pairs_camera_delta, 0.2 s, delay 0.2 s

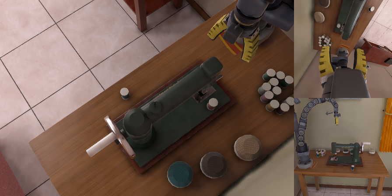R 168 -109 563, 1 32 95, -78 -60 21, 57. Camera 941, -4 -31 -95

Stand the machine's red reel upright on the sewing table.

position x=+32 y=+31 z=+59 rotation rx=-0.6 ry=+1.3 rz=+16.1 grip=-2
